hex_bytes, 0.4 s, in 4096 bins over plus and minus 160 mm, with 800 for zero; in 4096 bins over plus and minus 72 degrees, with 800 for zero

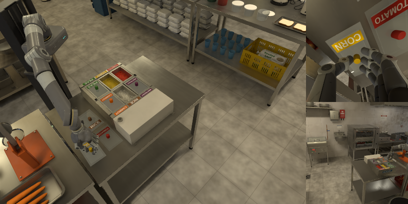R -432 1093 609, 11 99 -9, 98 -9 17, 20, tips 0 -22 176, 30 20 178, 0 21 179, -30 19 178. Base. Camera 1929, -4 75 66, 100 5 0

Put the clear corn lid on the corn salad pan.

7FA81A74E800800800FA780085F7E98007C27F98007BC7F68007CA7F9800800800
